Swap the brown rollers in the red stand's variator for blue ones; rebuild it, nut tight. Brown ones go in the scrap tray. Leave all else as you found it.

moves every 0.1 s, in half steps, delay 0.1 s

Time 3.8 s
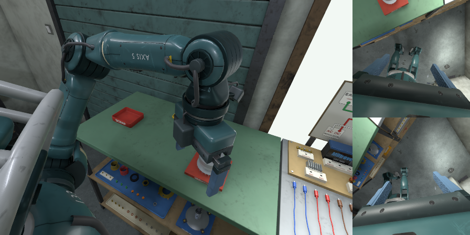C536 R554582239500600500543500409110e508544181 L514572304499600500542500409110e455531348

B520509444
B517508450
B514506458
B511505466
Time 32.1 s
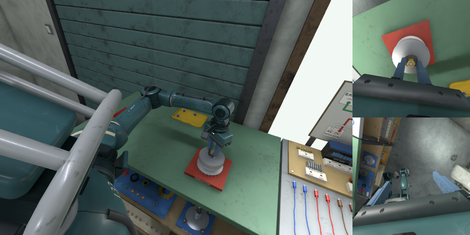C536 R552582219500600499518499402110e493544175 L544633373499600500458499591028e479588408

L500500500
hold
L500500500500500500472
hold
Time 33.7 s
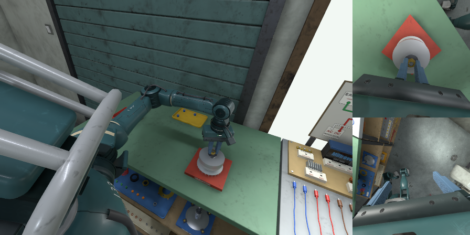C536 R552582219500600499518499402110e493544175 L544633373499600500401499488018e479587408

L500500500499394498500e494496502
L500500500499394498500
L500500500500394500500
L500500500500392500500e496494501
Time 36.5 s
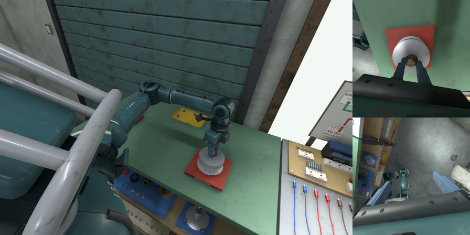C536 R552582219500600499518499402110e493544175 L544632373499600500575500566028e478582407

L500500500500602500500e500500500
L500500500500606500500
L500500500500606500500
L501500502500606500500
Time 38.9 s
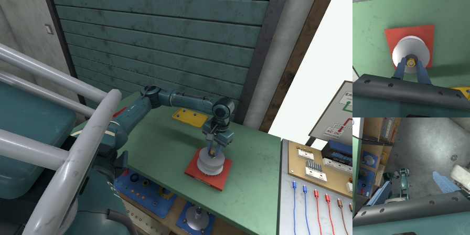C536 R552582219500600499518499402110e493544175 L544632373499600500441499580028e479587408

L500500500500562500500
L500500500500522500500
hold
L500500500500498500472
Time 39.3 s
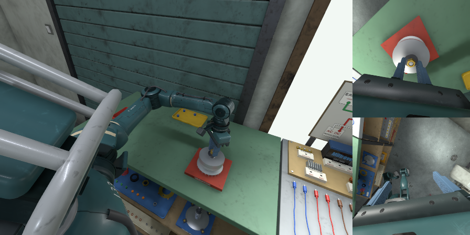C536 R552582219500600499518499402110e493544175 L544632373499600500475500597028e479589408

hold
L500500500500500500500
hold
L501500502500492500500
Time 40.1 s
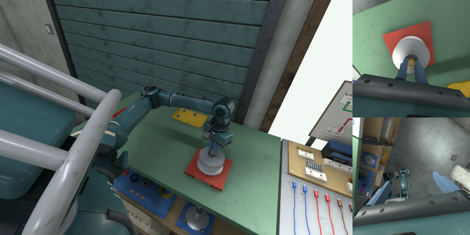C536 R552582219500600499518499402110e493544175 L544632373499600500439499579018e479588408

L501498502500396500500
L501498502500396500500
L501498502500396500500e496494501
L501498502500396500500
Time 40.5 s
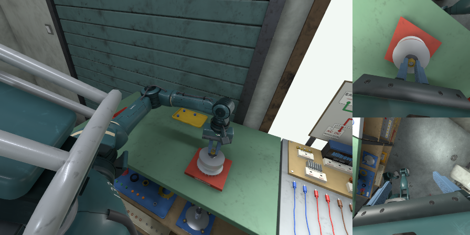C536 R552582219500600499518499402110e493544175 L544632373499600500401499513018e479588408

L501498502500398500500
L501498502500396500500e496494501
L501498502500396500500
L501498502500396500500
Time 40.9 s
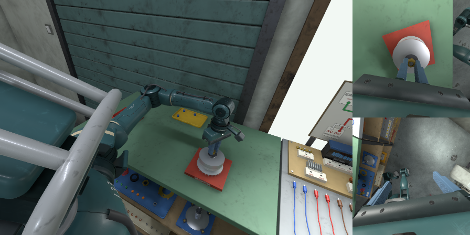C536 R552582219500600499518499402110e493544175 L545632373499600500420499441018e479586408

L501498502500396500500e499490498
L501496502500396500500
L500496500500398500500
L500496500500398500500
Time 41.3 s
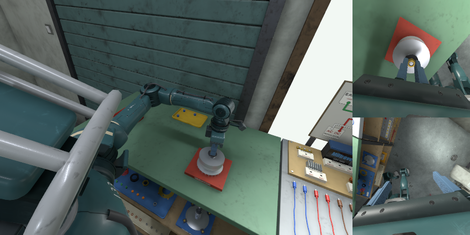C536 R552582219500600499518499402110e493544175 L545632373499600500484500401018e478585408

L500496500500398500500
L500496500500398500500e496494501
L500496500500398500500
L500496500500398500500
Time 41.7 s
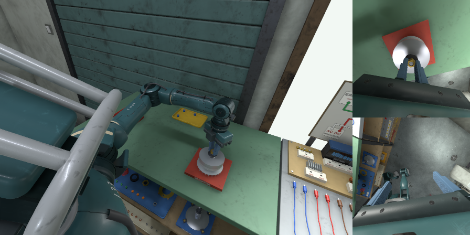C536 R552582219500600499518499402110e493544175 L545632373499600500558501418018e478585408

L500496500500398500500e499490498
L500496500500396500500
L500494500500398500500
L498500501500406500500
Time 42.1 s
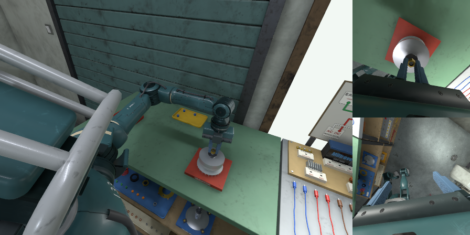C536 R552582219500600499518499402110e493544175 L545631373499600500598501482018e478583407

L498502501500442500500
L500502500500478500500
L500500500
hold
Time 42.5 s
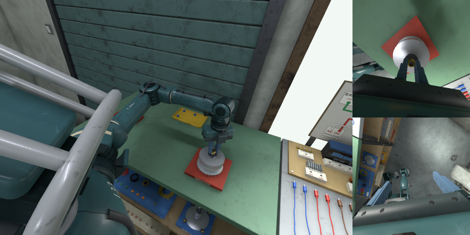C536 R552582219500600499518499402110e493544175 L544632373499600500598501518018e478583407

L500498500
L500490500
L501482504
L506476525500504500500
L509474552500506500500e489492503
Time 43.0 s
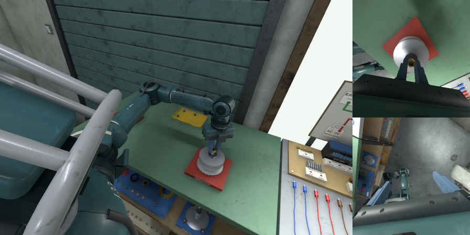C536 R552582219500600499518499402110e493544175 L545630373499600500598501518018e478583407

L512482576500508500500e487492504
L516494589500508500500
L516502593500508500500
L516506593502508499500
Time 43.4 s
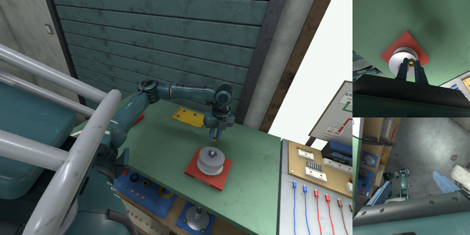C536 R552582219500600499518499402110e493544175 L548626388499600500599501513018e476582408

L515524583502508499500
L513548571502510499500
L510572553502510499500
L507584536502508499500e503526503
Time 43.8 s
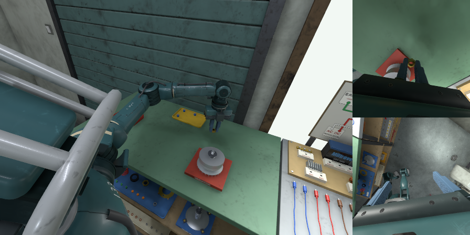C536 R552582219500600499518499402110e493544175 L551631406499600500600501506018e477585409

L504590520502508499500e499524502
L503588510500508500500e504526501
L501572504e500522500
L500552500
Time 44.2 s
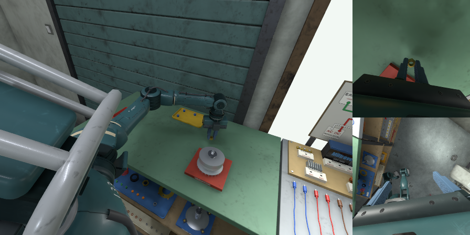C536 R552582219500600499518499402110e493544175 L552650411499600500600501500018e477591409

L500532500
L500520500
L500510500
hold
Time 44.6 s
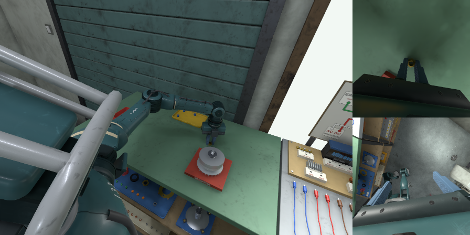C536 R552582219500600499518499402110e493545175 L552659411499600500600501499018e478594409

hold
L500504500500500500510
L500504500500500500508
hold
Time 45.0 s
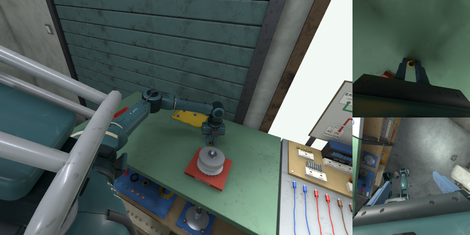C536 R552582219500600499518499402110e493545175 L552659411499600500600501499026e478594409

hold
L500496500
L500484500
L499466498500502500526
L499442496500506500500
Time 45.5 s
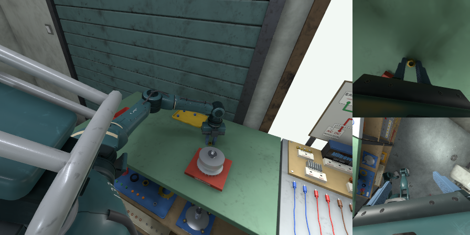C536 R552582219500600499518499402110e493545175 L552658411499600500600501499026e478593409

L498422494500508500500
L498410486500510500500
L497404476500512500500e497464497
L494408460500512500500e499464496
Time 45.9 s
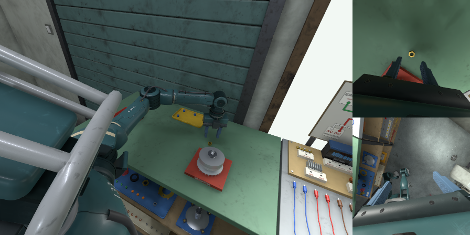C536 R552582219500600499518499402110e493545175 L552642410499600500600501494052e476589409

L490420445500512500500e499470496
L486452425498512501500e499484498
L485480408499514502500e501492498
L483496401501514502500e505492496
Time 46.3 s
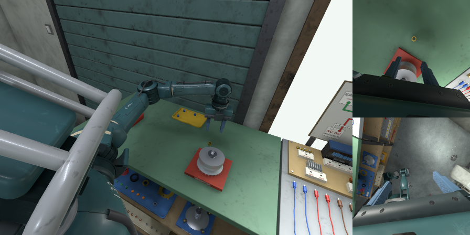C536 R552582219500600499518499402110e493544175 L549626398500600500599500484052e476583408

L483502401500512500500e507494496
L485516415498510501500e511498495
L488528433498510501500
L495532462
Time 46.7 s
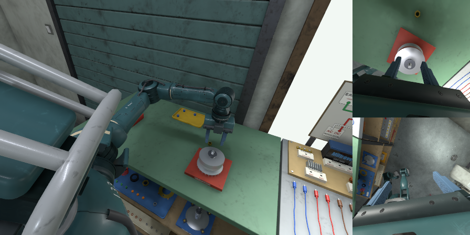C536 R552582219500600499518499402110e493544175 L545626378499600501597501475052e477581408

L498528486
L499516498
hold
hold
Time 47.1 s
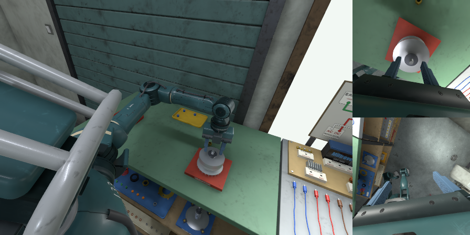C536 R552582219500600499518499402110e493544175 L544632373499600500596501473052e478583407

L501516502
L501532502500500500460
L500524500500500500460
L500506500500500500460
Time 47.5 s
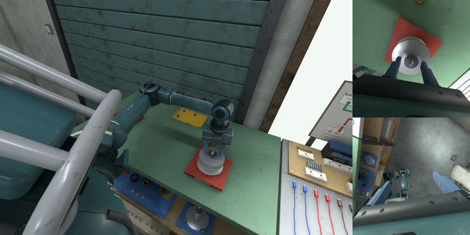C536 R552582219500600499518499402110e493544175 L545635373499600500596501473048e478584408

L500500500500500500461
hold
hold
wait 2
L500480500
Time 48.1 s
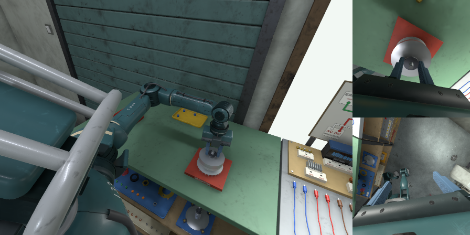C536 R552582219500600499518499402110e493544175 L545636373499600500596501473036e478585408

L501460504
L504456522500496500500
L508462546500492500500
L511478570500490500500
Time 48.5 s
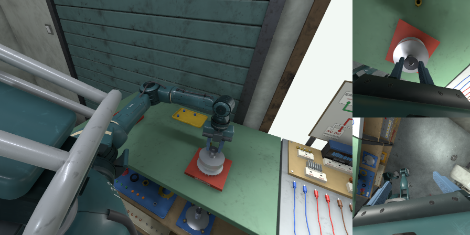C536 R552582219500600499518499402110e493544175 L545629375499600500596501474036e478583408

L515492585500488500500
L517500591500488500500e492496502
L515504592502488499500e498496501
L516518587502488499500
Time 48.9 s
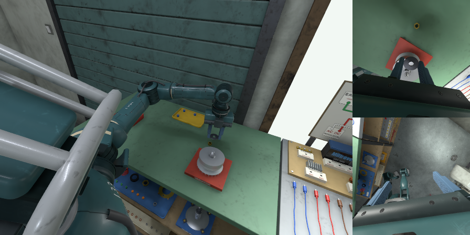C536 R552582219500600499518499402110e493544175 L548627392499600499598501482036e476583408

L513540578502488499500
L511562557502488499500
L508580539502488499500
L505588524502488499500
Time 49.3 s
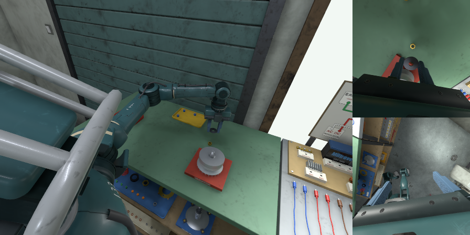C536 R552582219500600499518499402110e493544175 L551635408499600500600501491036e477586409

L502586512500488500500
L499568504
L501550502e500510500
L502534499
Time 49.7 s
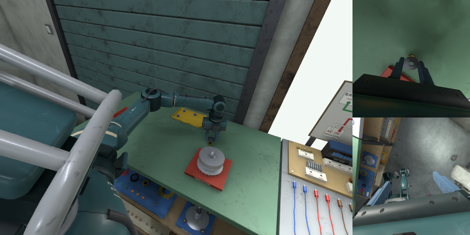C536 R552582219500600499518499402110e493544175 L552652411499600500600501499036e477592409

L501520498
L499510498
hold
hold
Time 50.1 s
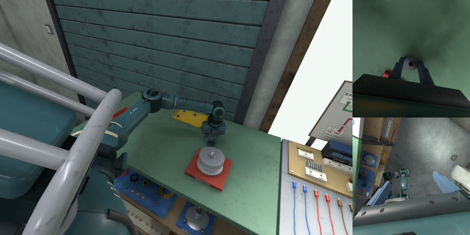C536 R552582219500600499518499402110e493544175 L552658411499600500600501499036e478593409

L500500500500500500510
L500500500500500500509
hold
hold
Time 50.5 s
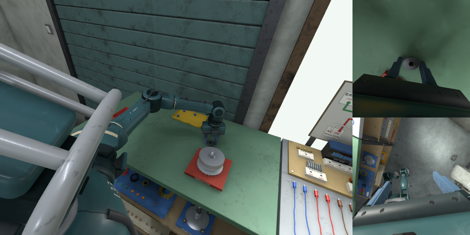C536 R552582219500600499518499402110e493544175 L552658411499600500600501499045e478593409

L500498500
L500484500
L500466500500500500496
L499444498500504500500
L498424494500508500500
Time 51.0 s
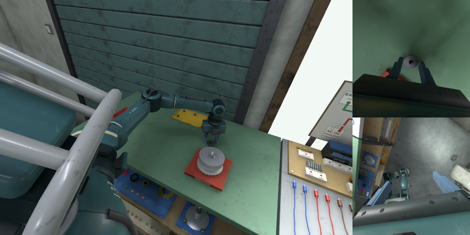C536 R552582219500600499518499402110e493544175 L552654411499600500600501499041e477592409

L497412484500510500500
L496408474500512500500
L492414461500512500500e499466496
L490426445500512500500e501466496
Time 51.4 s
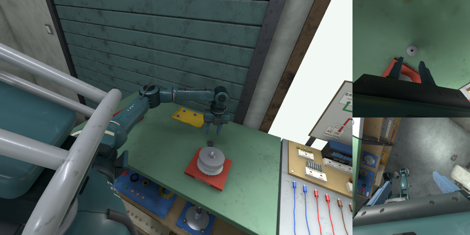C536 R552582219500600499518499402110e493544175 L551636408500600500600500491041e476587409

L488454424501512502500
L486484410501512502500
L484498405498512501500
L482502405498512501500
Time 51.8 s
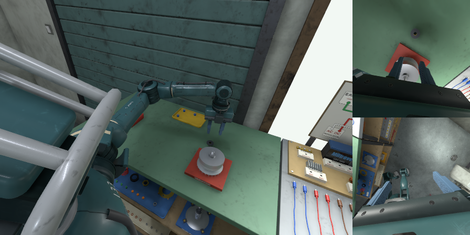C536 R552582219500600499518499402110e493544175 L549625393499600501598501482041e476582408

L484514413498512501500
L487528431498510501500e509500495
L494534460500506500500
L498532486
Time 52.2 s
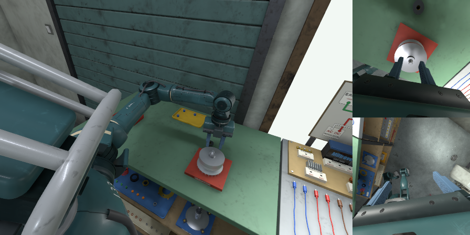C536 R552582219500600499518499402110e493544175 L545628374499600500596501474041e478582407

L500520500
L499508502498500501500
hold
hold
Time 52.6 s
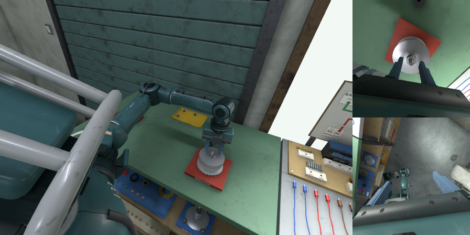C536 R552582219500600499518499402110e493544175 L544633373499600500596501473041e478584408

L502518499
L502532499500500500460
L502524499500500500460
L500508500500500500465
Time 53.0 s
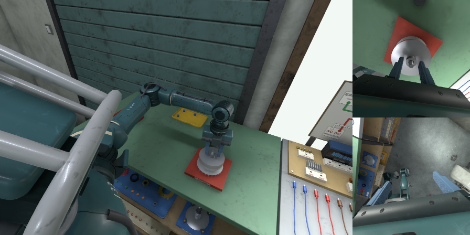C536 R552582219500600499518499402110e493544175 L545636373499600500596501473035e478585408

hold
hold
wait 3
L500486500
L500470500
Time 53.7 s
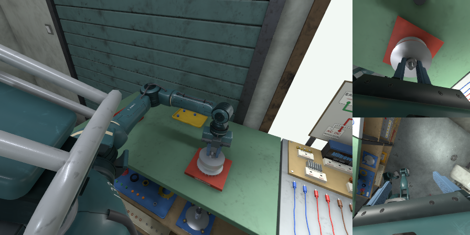C536 R552582219500600499518499402110e493544175 L544637373499600500596501473027e478585408

L502458499
L503454497
L509446483500506500500
L521440465500512500500e529470479
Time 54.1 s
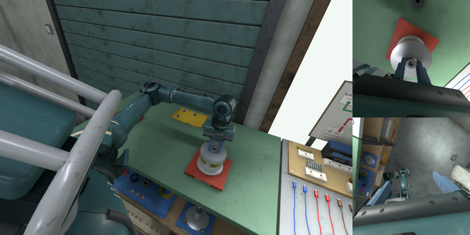C536 R552582219500600499518499402110e493544175 L545628372499600500596501472027e479583407

L540458438500516500500e552468464
L554484415500516500500e570476450
L558500407500516500500e576486441
L558502407499518498500e573490436
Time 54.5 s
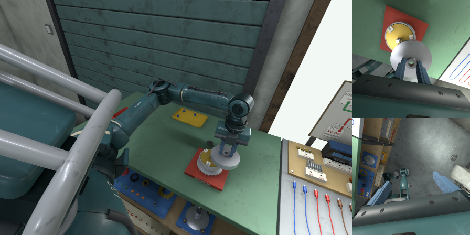C536 R552582219500600499518499402110e493544175 L554621357499600500592501461027e490577399

L556512410499518498500
L552530417499516498500
L539560436499516498500
L527588456500518500500
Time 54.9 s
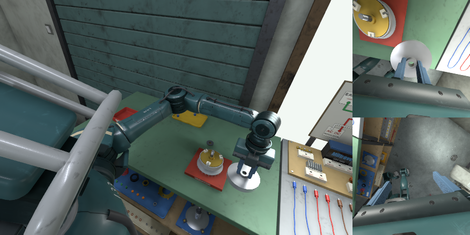C536 R552582219500600499518499402110e493544175 L565626338499600500586501449027e504577385

L516604478500518500500e519544488
L509600489499516498500e511540497
L503578495
L498554499
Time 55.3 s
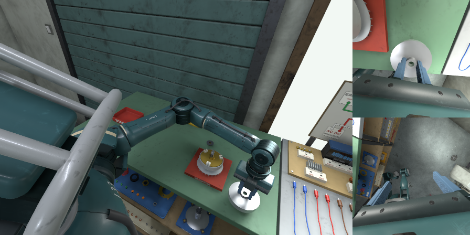C536 R552582219500600499518499402110e493544175 L568647333499600500579500439027e510586381

L499534502
L501522502
hold
hold
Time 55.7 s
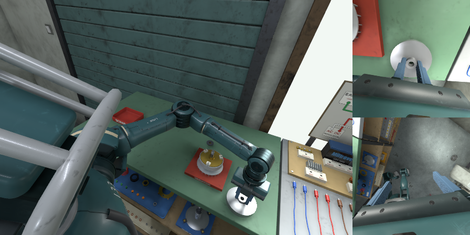C536 R552582219500600499518499402110e493544175 L568654333499600500579500439027e510590381

hold
L500504500500500500510
L500504500500500500509
hold
hold
